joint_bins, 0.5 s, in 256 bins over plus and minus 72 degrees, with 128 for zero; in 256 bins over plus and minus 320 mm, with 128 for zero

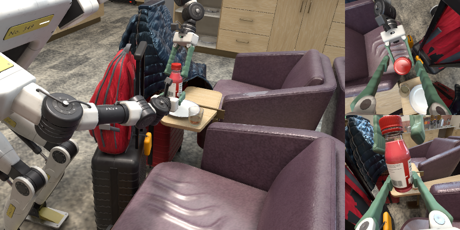R joints 101 -1 -90 63 -10 21 -125, 601 303 767, -2 98 -18, 100 3 5, 50. L joints -19 126 50 99 -49 41 -155, 597 309 863, -4 -54 -84, -88 42 -23, 77. Torso joints 243. Camera 958 -860 1361, -26 83 -49, 94 33 6

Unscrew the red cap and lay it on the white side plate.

128 128 128 128 128 128 128 85 142 147 129 140 106 107 126 158 128
